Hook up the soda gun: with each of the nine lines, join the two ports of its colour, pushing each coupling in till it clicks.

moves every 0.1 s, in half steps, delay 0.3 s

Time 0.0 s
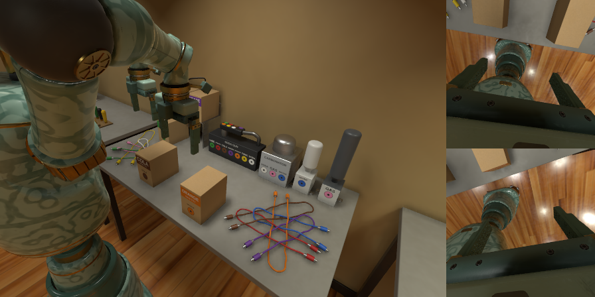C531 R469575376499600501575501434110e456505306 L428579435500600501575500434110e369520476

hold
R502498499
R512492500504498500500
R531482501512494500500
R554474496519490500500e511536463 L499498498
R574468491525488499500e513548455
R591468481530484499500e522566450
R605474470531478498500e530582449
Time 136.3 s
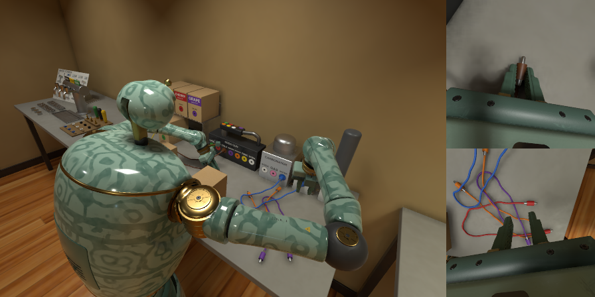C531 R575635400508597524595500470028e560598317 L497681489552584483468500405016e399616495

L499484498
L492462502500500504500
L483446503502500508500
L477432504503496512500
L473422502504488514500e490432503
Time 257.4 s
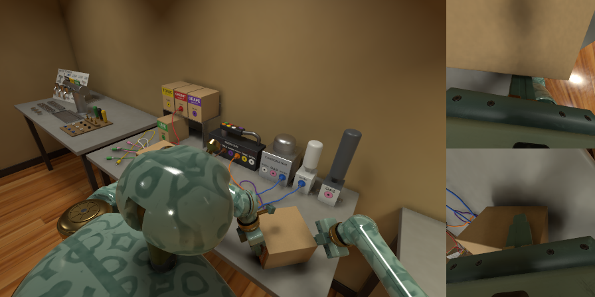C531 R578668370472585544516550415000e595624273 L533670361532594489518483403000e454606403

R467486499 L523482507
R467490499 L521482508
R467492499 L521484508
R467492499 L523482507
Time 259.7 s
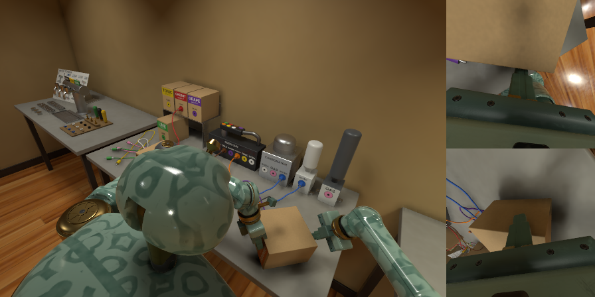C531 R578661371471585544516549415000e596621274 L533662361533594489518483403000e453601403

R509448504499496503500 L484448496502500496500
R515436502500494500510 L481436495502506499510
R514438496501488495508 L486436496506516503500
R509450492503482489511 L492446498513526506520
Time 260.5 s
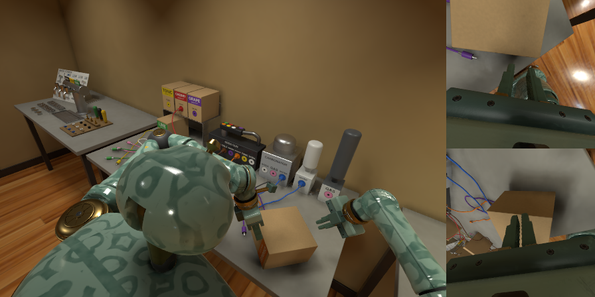C531 R581645371468585541526550417011e596613277 L529645361533594492508489401023e450589403

R496502481517458478500 L507492500535554500500
R497502483521456481512 L507490500536554497516
R497502483523456484500 L510490501535554493500
R494502482525454487512 L513490499535554489516
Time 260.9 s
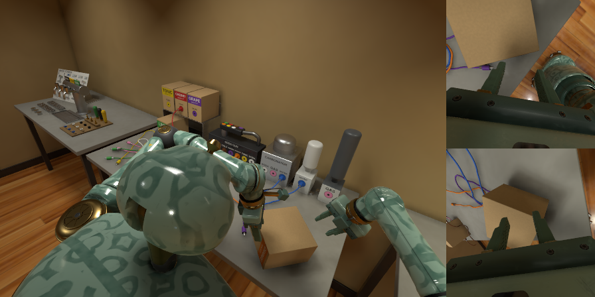C531 R581643367470587540557550435042e597613274 L530641361527596503468512406055e456585400

R494500482526456489500 L512490497533554485500
R493498483528456493512 L514490496529554483514
R493498483530456496500 L514492496524550479500
R492500482530454499512 L516496495522546478508
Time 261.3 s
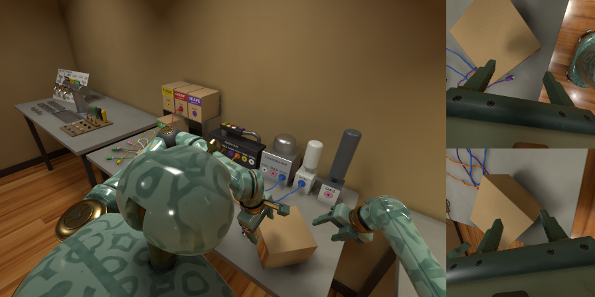C531 R581644363467583545580550467066e597618269 L532639361536592517436537433087e458585399

R492498482529454502500 L514510496517536481500
R491498480530456503512 L515524498511528487500
R489500481528456509500 L518542499507516491500
R487502482525458511506 L519552500501506495500
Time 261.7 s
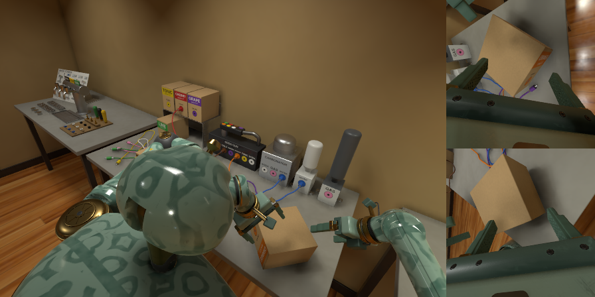C531 R579644360454574550587549507090e597624263 L536638360555582517424558471109e454593402

R486510488522466510500 L514552501e503554498
R484522493517472509500 L511546503500502500500
R481538500509482507500 L508534502
R478548506504492502500 L504520500
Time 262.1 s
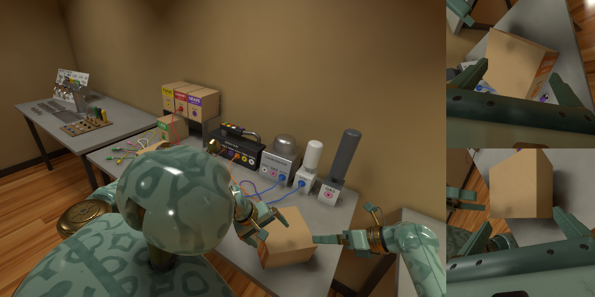C531 R577644355435560546576547545108e595629262 L540646360563576513425565485109e453605403

R477548509 L502510499
R480542509
R488532507
R493520504500500500500
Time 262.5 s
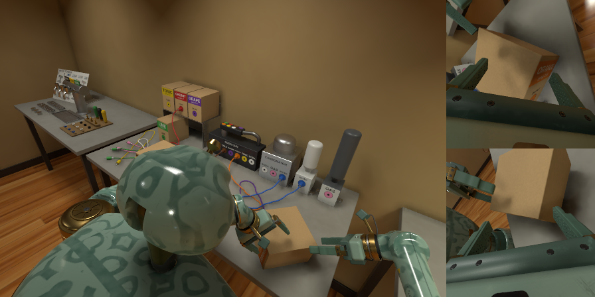C531 R573652355426553541566546559108e593635265 L542654361563576512425565485109e454612402

R496508500
R497502499
hold
hold
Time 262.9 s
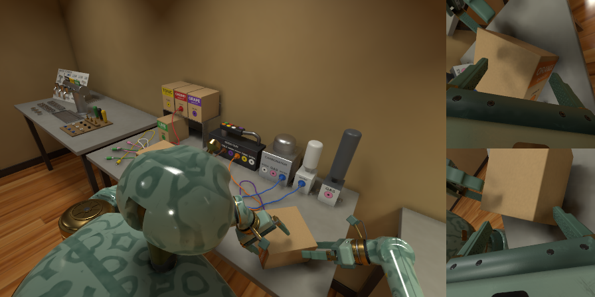C531 R571659357426553541566546559108e591639266 L542655361563576512425565485109e454612402

R498500501 L502502499
R497502502499502498500 L503504498
R492506502501502497500 L506510499499500503500
R490508503501504497500 L509514499499502503500
R489508504501504497500 L512516500499502503500
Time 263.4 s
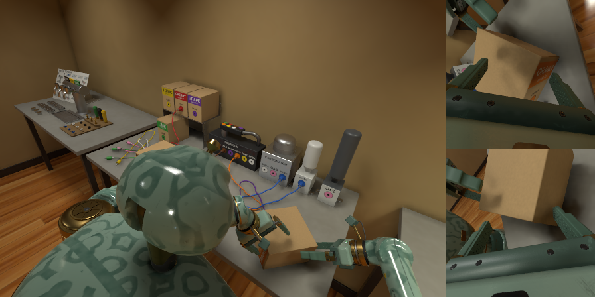C531 R570659357426553541566546559108e590639266 L542655361563576512425565485109e454612402

R488508503500502496500 L514514501499502503500
R487506501501502497500 L514510501
R487504498 L513506499501500502500
R485502498500500500500 L512502500
